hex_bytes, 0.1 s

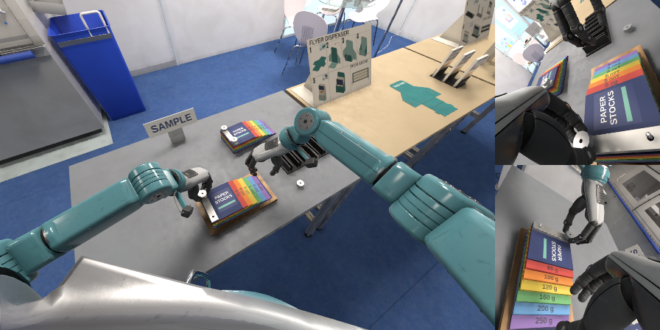R 51 520 372, 0 100 0, -100 0 9, 39, tips 15 20 124, 21 74 126, 4 74 125. L -141 557 316, -1 100 0, -49 0 -87, 18, tips 16 -31 124, 21 -65 125, 4 -63 125. Base. Camera 638, 0 79 61, 100 0 0

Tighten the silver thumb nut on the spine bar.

80080080080080080096680080080080080080080080080080080080080080AA84F64800800800800800800800800800800800800
